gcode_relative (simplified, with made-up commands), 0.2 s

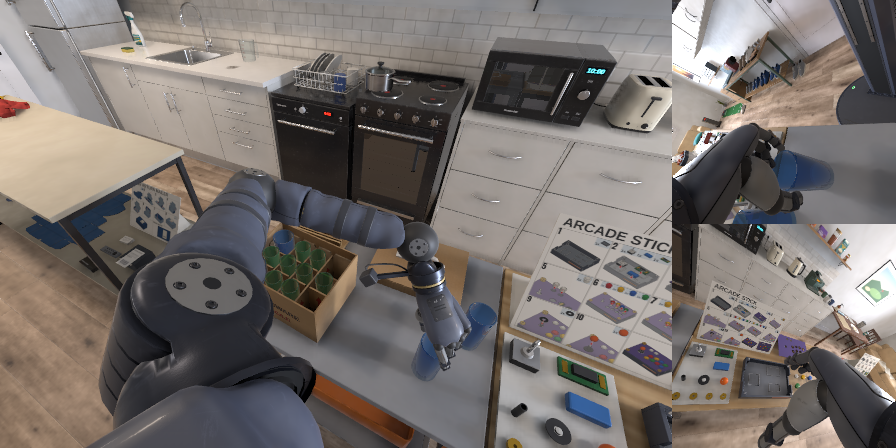R 451 -217 1270, 0 0 -100, 100 0 0, 96, tips 15 -12 123, 21 106 124, 4 106 125, -13 107 122, -28 104 102. L 407 164 919, 19 -7 -98, 36 93 0, 42, tips 15 -8 124, 15 -86 126, 6 -43 74, -10 -40 66, -21 -39 59. Base. Head 54 42. Camera 99 68 1474, 43 60 -67, 81 -58 0

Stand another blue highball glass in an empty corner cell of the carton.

T2 G91 G1 X0.1 Y0.0 Z-1.3 A0.0 B0.0 C0.0 S38.2
T2 M100 (thumb) 0.9 -4.3 0.0
T2 M100 (index) 0.0 3.2 0.0
